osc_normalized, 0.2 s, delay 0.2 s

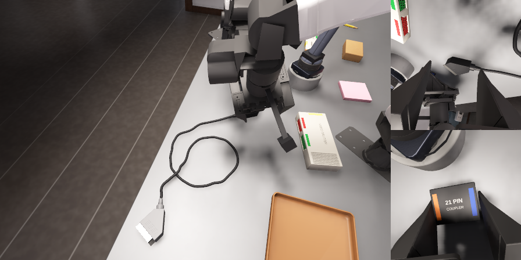R 90 -48 18, -35 26 -90, 64 77 -3, 64. L 269 88 79, -38 -25 -89, 85 -47 -23, 70. Camera 583 303 485, -31 -52 -80, -85 53 -1

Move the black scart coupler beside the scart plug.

[-0.008, -0.012, 0.006, -0.013, 0.009, -0.001, -0.31, 0.000, 0.000, 0.000, 0.000, 0.000, 0.000, -0.87]
